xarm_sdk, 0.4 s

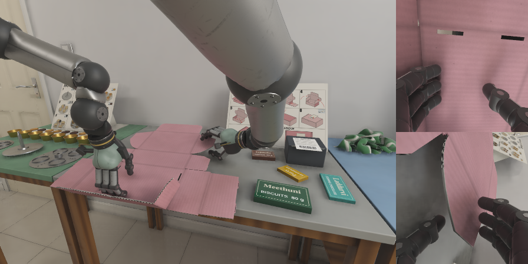R 749 -167 835, 41 84 -35, 16 32 94, 44, tips 0 -32 145, 23 30 146, 0 30 146, -23 30 147. L 468 22 806, 32 2 -95, 95 6 32, 55, tips 0 37 145, 23 -36 147, 0 -36 147, -23 -36 147. Base. Camera 55 -365 1121, 90 32 -31, 33 -94 -2
right.set_servo_cartesian([748.6, -167.3, 835.3, 110.7, -0.2, 154.1])
right.set_gripper_position(299)
right.move_thumb(0.0, -31.7, 145.0)
right.move_index(23.0, 29.7, 146.3)
right.move_middle(0.0, 30.3, 146.4)
right.move_ring(-23.0, 30.5, 146.5)
left.set_servo_cartesian([468.2, 21.8, 806.1, 161.5, 0.2, 93.7])
left.set_gripper_position(373)
left.move_thumb(0.0, 37.2, 144.9)
left.move_index(23.0, -36.0, 146.8)
left.move_middle(0.0, -35.8, 146.9)
left.move_ring(-23.0, -35.6, 146.9)
base.move(0.0, 0.0, 0.0)

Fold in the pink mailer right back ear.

right.set_servo_cartesian([739.9, -131.9, 839.7, 108.4, 6.6, 159.2])
right.move_thumb(0.0, -32.1, 145.1)
right.move_index(23.0, 30.1, 146.4)
right.move_middle(0.0, 30.3, 145.9)
right.move_ring(-23.0, 30.1, 146.9)
left.set_servo_cartesian([469.1, 22.6, 801.7, 164.2, -0.2, 93.7])
left.set_gripper_position(382)
left.move_thumb(0.0, 37.1, 145.0)
left.move_index(23.0, -35.9, 146.8)
left.move_middle(0.0, -37.3, 146.6)
left.move_ring(-23.0, -37.6, 147.5)
base.move(-0.2, 0.1, 0.0)
